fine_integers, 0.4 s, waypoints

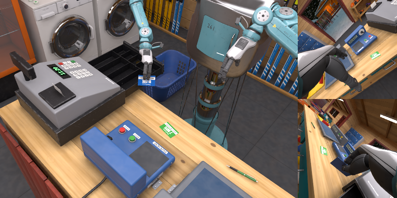R 452 -149 143, 34 28 -90, 64 63 44, 0, tips 15 40 124, 22 51 125, 3 51 125. L 372 215 358, 0 0 -100, -100 0 0, 96, tips 15 12 123, 21 -106 124, 4 -106 125. Camera 1220 548 1021, -53 -47 -70, -69 72 4
45209,-14948,14284,11191,26427,5890,0,1543,3993,12396,2174,5062,12514,346,5105,12499,37175,21483,35769,22187,-22215,-61,9600,1519,1197,12310,2119,-10570,12423,408,-10624,12529

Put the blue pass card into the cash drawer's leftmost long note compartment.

44415,-20495,14821,5130,29400,6021,0,1722,5451,11874,2027,4035,12091,411,4573,12217,37182,21494,35744,22189,-22215,-72,9600,1519,1197,12310,2119,-10569,12423,408,-10624,12528
